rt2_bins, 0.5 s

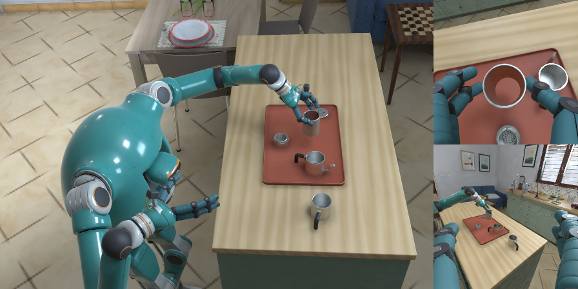R 362 -231 454, 47 88 -7, 88 -46 14, 126, tips 0 -75 146, 12 74 147, -12 74 147. L 556 413 180, 64 8 -76, -1 -99 -11, 58, tips 0 34 146, 12 -46 146, -12 -36 147. Base. Camera 750 -956 1415, -28 65 -70, 95 31 -9

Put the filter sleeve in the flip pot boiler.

0 128 128 128 128 128 128 0 128 128 128 128 128 128 128 128 128 126 34 129 127 128 101 167 128 128 128 128 128 128 128 128 128 128 128 128
